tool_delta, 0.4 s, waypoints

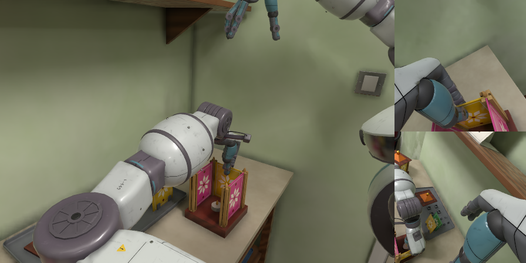R 175 14 876, 0 100 0, -100 0 -4, 119, tips 21 -14 152, 30 130 154, 6 130 155. L 128 447 805, 3 100 8, -41 8 -91, 0, tips 21 -43 154, 26 -63 155, 9 -56 79. Base. Camera 1411, 2 37 93, 100 -4 0

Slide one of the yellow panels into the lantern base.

R500500500t500500500i500500500 L500500500500500500517t500512499i496475501m500502510 B500500500
